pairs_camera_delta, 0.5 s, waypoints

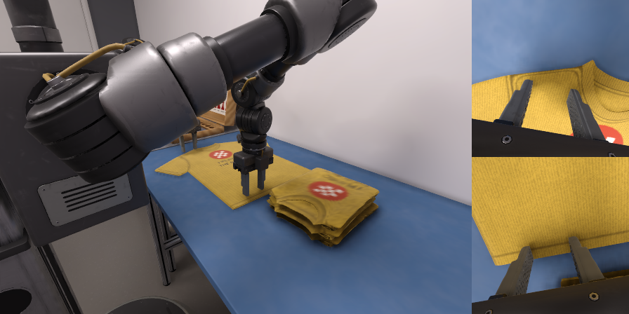R 52 93 670, 2 92 40, 80 -25 54, 47. L -206 -41 993, 3 92 39, 81 -25 53, 45. Base. Camera 382, -2 -92 -40

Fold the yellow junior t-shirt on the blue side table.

R: position x=+0 y=+14 z=+6 rotation rx=+0.1 ry=-0.1 rz=-0.1 | L: position x=+0 y=+15 z=+6 rotation rx=+0.0 ry=+0.0 rz=-0.1
